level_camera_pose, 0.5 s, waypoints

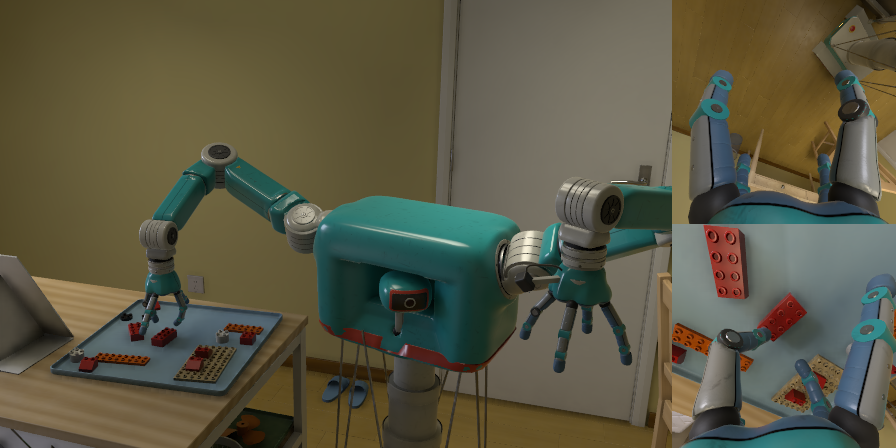R -407 711 1559, 1 100 0, 94 -1 -33, 42, tips 0 -28 123, 94 0 110, 0 28 123, -96 0 109. L 350 469 944, 0 100 0, -84 0 55, 126, tips 0 73 123, 73 0 123, 0 -73 123, -73 0 123. Base. Camera 779, 0 29 96, 100 0 0
R398678640501600500594499467042t500500500i500500500m500500500r500500500 L587617486500600500416500555126t500500500i500500500m500500500r500500500 B500500500

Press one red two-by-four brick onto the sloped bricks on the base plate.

R395679644501600500594499467042i502500498m500499500 L588617486
